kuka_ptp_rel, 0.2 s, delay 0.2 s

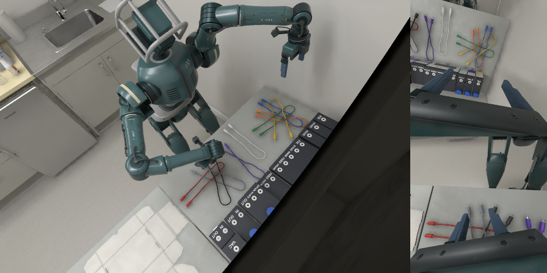R joints 85 34 -100 99 -72 102 -132, 348 -168 95, -52 -18 -83, -30 95 -2, 44. L joints 146 -17 136 80 35 84 143, 478 322 372, 0 0 -100, 0 100 0, 110. Torso joints 341. Base. Camera 842 -365 1039, -50 27 -82, 69 70 -19

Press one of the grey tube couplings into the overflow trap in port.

R: PTP_REL {A1 -0.38, A2 -0.13, A3 -0.24, A4 -0.54, A5 -0.30, A6 0.01, A7 -0.62}
R: GRIP(25.4)
L: PTP_REL {A1 -0.11, A2 0.02, A3 0.02, A4 -0.13, A5 0.01, A6 0.02, A7 0.07}
